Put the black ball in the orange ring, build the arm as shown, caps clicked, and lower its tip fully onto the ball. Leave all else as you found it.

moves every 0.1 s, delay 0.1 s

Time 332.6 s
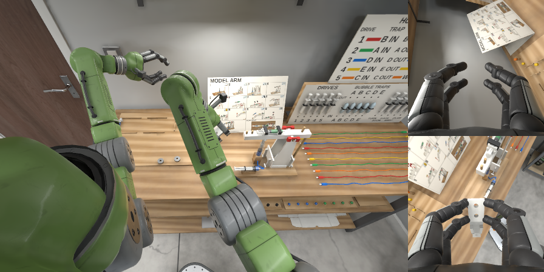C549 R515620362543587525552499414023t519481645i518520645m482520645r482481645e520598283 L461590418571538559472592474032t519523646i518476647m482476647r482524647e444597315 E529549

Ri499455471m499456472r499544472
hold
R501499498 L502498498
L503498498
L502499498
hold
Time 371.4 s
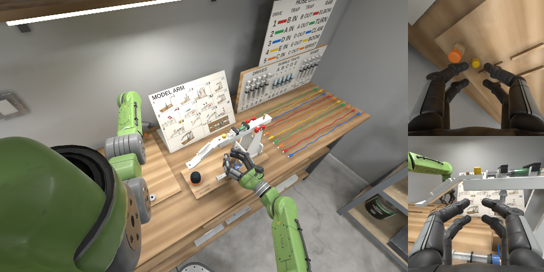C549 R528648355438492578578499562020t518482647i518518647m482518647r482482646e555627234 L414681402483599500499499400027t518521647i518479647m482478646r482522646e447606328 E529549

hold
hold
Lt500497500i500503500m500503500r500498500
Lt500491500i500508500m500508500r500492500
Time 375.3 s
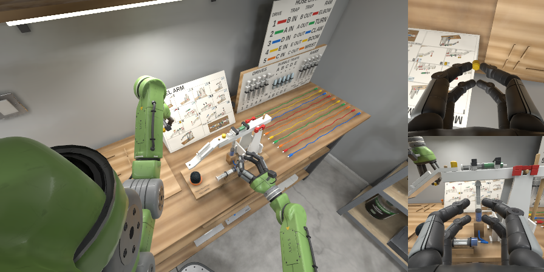C549 R542653355448492585585500552020t518482647i518518647m482518647r482482646e556629233 L459638388492593534416512447012t518513647i518486647m482493645r482509644e464611296 E529549

L557480502505521502500
L557480502505520502500
L557480501506520502500
L556481500507521501500
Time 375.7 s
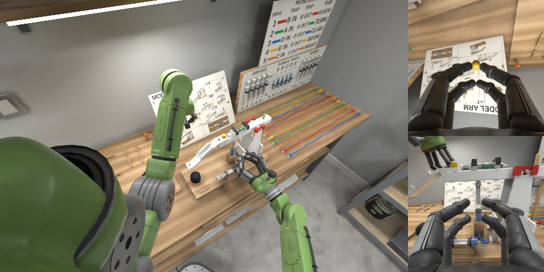C549 R542653355448492585585500552020t518482647i518518647m482518647r482482646e556629233 L484629390499590543404511476012t518513647i518486647m482493645r482509644e470610296 E529549

L556481498508522502500
L556481496508523502500
L556480493509525502500
L554481490510526502500
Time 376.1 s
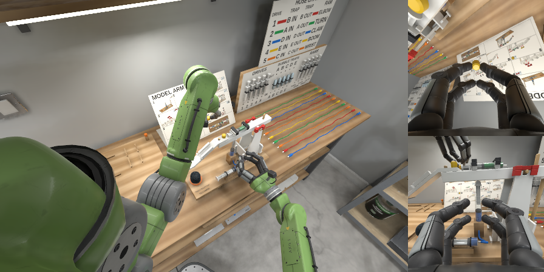C549 R542653355448492585585500552020t518482647i518518647m482518647r482482646e556629233 L509621390512585551401508511012t518513647i518486647m482493645r482509644e477609297 E529549

L550482486511526502500
L543482485511525501500
L525489490507515500500
hold
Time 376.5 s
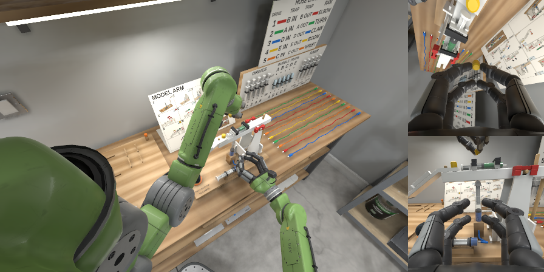C549 R542653355448492585585500552020t518482647i518518647m482518647r482482646e556629233 L530614385529577556411500546012t518513647i518486647m482493645r482509644e481611295 E529549

L500499499500501499500
hold
hold
L499499499
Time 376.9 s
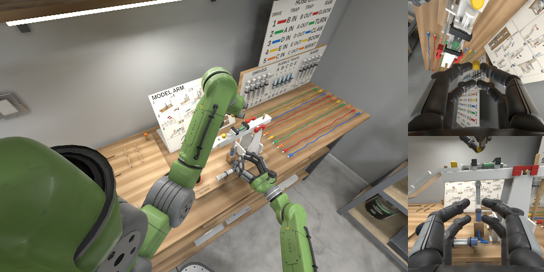C549 R542653355448492585585500552020t518482647i518518647m482518647r482482646e556629233 L531613384531577556412500548012t518513647i518486647m482493645r482509644e481611295 E529549

hold
L499499499
L498499499
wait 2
L500500499
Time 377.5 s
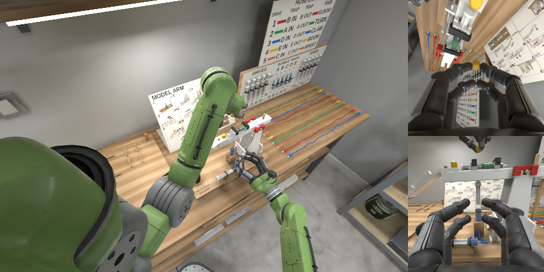C549 R542653355448492585585500552020t518482647i518518647m482518647r482482646e556629233 L530613385531577556412501548012t518513647i518486647m482493645r482509644e481611295 E529549

hold
B496501500
B484502500
B468504499
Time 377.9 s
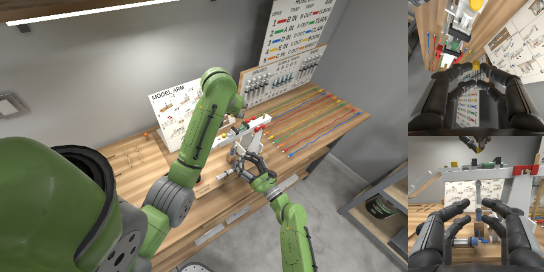C549 R542653355448492585585501552020t518482647i518518647m482518647r482482646e555629233 L530614384531577556412500548012t518513647i518486647m482493645r482509644e481611295 E529549

B455505498
L494494491501500500500 B450506498
B454506499
B465505499
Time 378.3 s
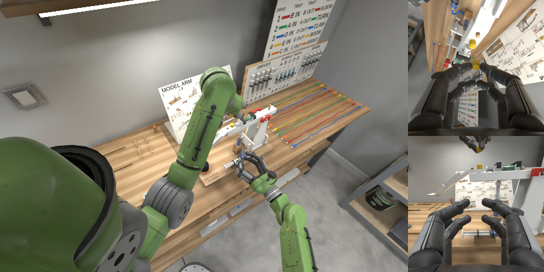C549 R542652355448491585585500553020t518482647i518518647m482518647r482482646e557629235 L530612384531577556412500548012t518513647i518486647m482493645r482509644e483611297 E529549

B481502499
hold
hold
hold
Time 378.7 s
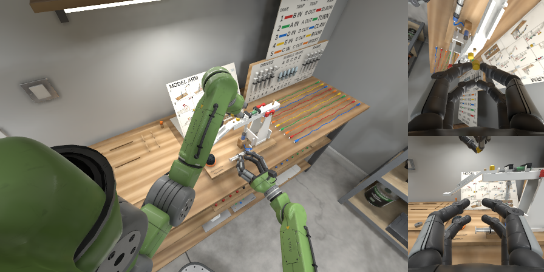C548 R543653357448492585585500552020t518482647i518518647m482518647r482482646e557629235 L531613386531577556412500548012t518513647i518486647m482493645r482509644e483611297 E529549

hold
hold
hold
Lt500494498
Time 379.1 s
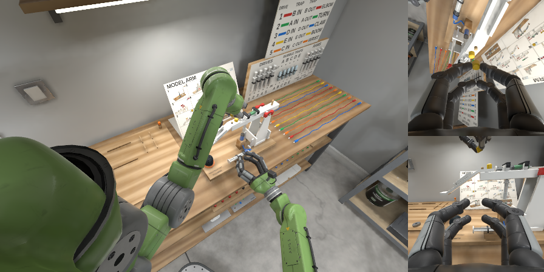C549 R542653355448492585585500552020t518482647i518518647m482518647r482482646e556629233 L530613384531577556412500548012t518513647i518486647m482493645r482509644e481611295 E529549

hold
hold
R501499504 L501501500
R498493524 L500505498
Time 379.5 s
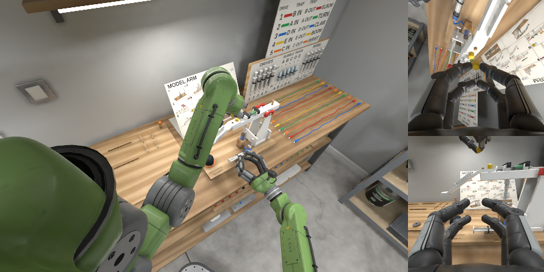C549 R542653356448492585585501552020t518482647i518518647m482518647r482482646e556629233 L530614385530577556412500548011t518513647i518486647m482493645r482509644e481611295 E529549

R496487544 L499510497
R496487546 L499510498
R498491536 L499508500
R499494522
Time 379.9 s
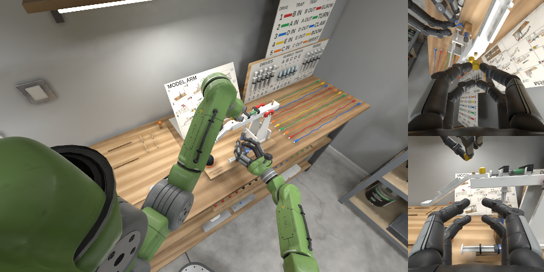C549 R541649373447491585585500553020t518482647i518518647m482518647r482482646e558627247 L530618384530577556412500548011t518513647i518486647m482493645r482509644e481613294 E529549

R499496511
R499498503 L500498497
R500498500
hold
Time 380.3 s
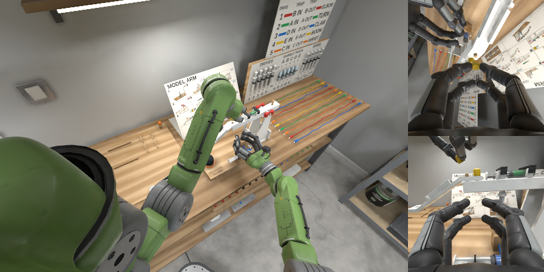C549 R541648377448491585585500553020t518482647i518518647m482518647r482482646e559626253 L530618384530577556412500548011t518513647i518486647m482493645r482509644e480614293 E529549

hold
hold
hold
R495498507
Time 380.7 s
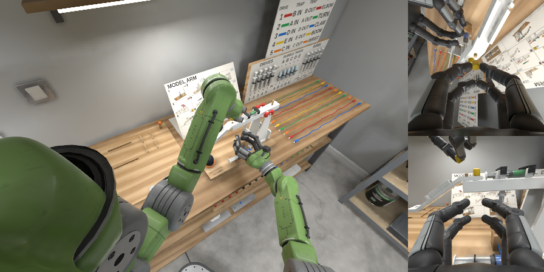C549 R541648378448492585585500552020t518482647i518518647m482518647r482482646e559626253 L530618384530577556412500548011t518513647i518486647m482493645r482509644e480614293 E529549

R490497515501500499500
R488497518
R489498516500499499500
R493496511
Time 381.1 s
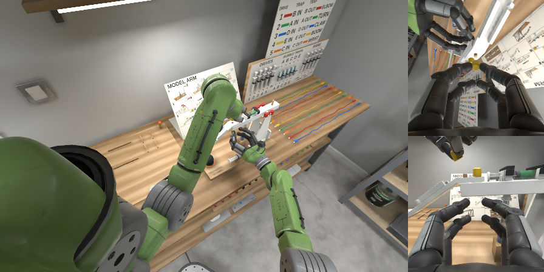C549 R537647384447491585585499553020t518482647i518518647m482518647r482482646e558625259 L530618384530577556412500548011t518513647i518486647m482493645r482509644e480614294 E529549

R496495505
R498496501
R499497499
hold
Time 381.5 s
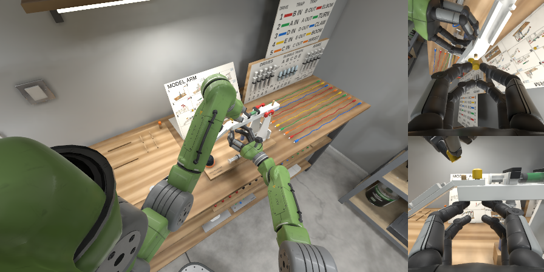C549 R535646387447492584585499553020t518482647i518518647m482518647r482482646e558623262 L530618384530577556412500548011t518513647i518486647m482493645r482509644e480614293 E529549

R500498499i500499500
hold
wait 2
L500501498501500499500
L500503499504500498500
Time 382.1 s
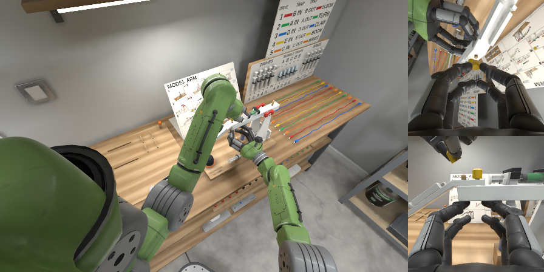C549 R535646387447492584585499553020t518482647i518518647m482518647r482482646e558623262 L530618384531577556412500548011t518513647i518486647m482493645r482509644e480614293 E529549

L500505499506500497500
L500506499506499497500
L500505499506499497500
L500505498506500497500
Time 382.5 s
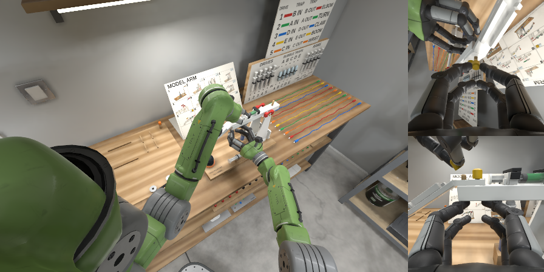C549 R535645387447492584585499553020t518482647i518518647m482518647r482482646e558623262 L530620385533571562412500547011t518513647i518486647m482493645r482509644e479618290 E529549

L500505498
L500505499
L500503500
L501502501
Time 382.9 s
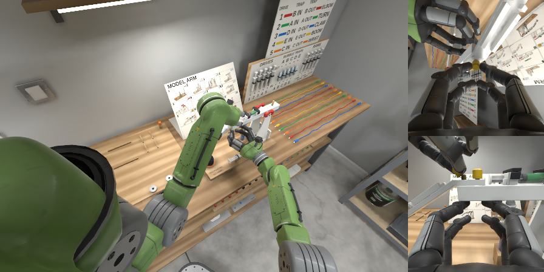C549 R535645387447492584585499553020t518482647i518518647m482518647r482482646e558623262 L530623385535568565412500547011t518513647i518486647m482493645r482509644e477621287 E529549

L502500502499500501500
L502499503497500502500
L503499503493500504500
L503500503489500506500
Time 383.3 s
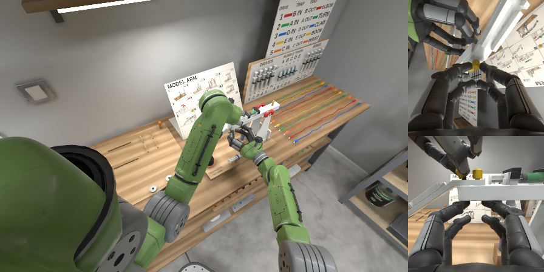C549 R535645387447492584585499553020t518482647i518518647m482518647r482482646e558623262 L531623386533571562412500547011t518513647i518486647m482493645r482509644e478620289 E529549

L503499503486500507500
L502499503485500508500
L502499503486500508500
L502500503486500508500
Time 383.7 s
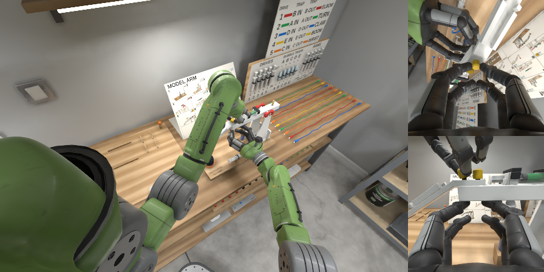C549 R535646387447492584585499553020t518482647i518518647m482518647r482482646e558623262 L532624388525585546412500547011t518513647i518486647m482493645r482509644e483610299 E529549

L502500501487500507500
L501500500488500507500
L501500500489500506500
L501501500491500505500
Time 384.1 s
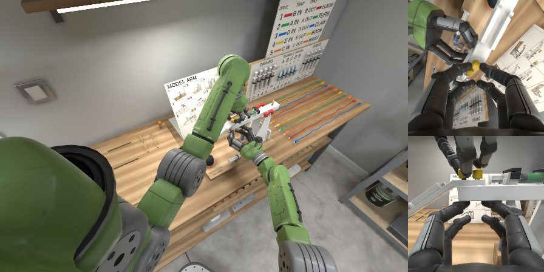C549 R535645387447492584585499553019t518482647i518518647m482518647r482482646e558623262 L532625388515595528412499547011t518513647i518486647m482493645r482509644e489599308 E529549

L500501500493500504500
L500501500494500503500
L500500499496500502500
hold
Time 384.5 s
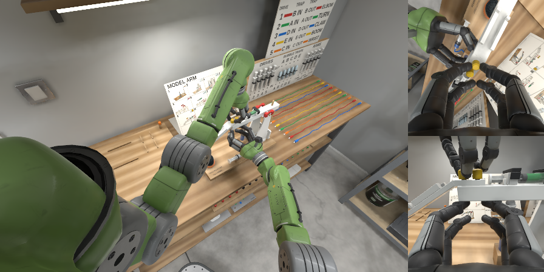C549 R535646387447492584585499553019t518482647i518518647m482518647r482482646e558623262 L532626389509598518412500547011t518513647i518486647m482493645r482509644e491592313 E529549

Ri500501500
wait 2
L500500499
Lt500497499i500504499
Lt500499500i500501500
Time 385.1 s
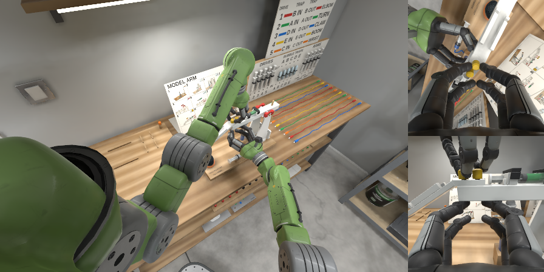C549 R535646387447492584585499553020t518482647i518518647m482518647r482482646e558623262 L532626389509598517412500548011t518513647i518486647m482493645r482509644e492591314 E529549

Lt500501500i500499500m500499500r500501500
L500499498t500502500i500499500m500498500r500502500
Li500498499m500497500r500503500
Lt500503500i500497500m500496500r500504500
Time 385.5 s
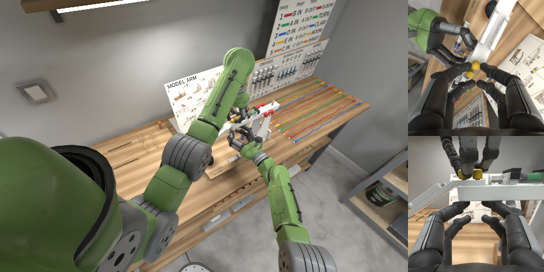C549 R535646387447492584585499553020t518482647i518518647m482518647r482482646e558623262 L532626389509598517412500547014t518514647i518484647m482492645r482509644e492591314 E529549

Lt500505500i500495500m500491501r500507501
Li500496500m500491502r500507502
Lm500492502r500506502
Lr500504502
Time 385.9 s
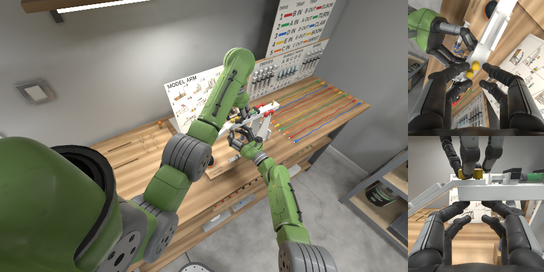C549 R535645387447492584585499553020t518482647i518518647m482518647r482482646e558623262 L532626389509598517412500548023t518519647i518480647m482484645r482516645e492591314 E529549

Lr500503501
hold
Lm500499500
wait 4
L500499498
hold
hold
R500501498t500498500i500502500m500501500r500498500 L499482496500500499500
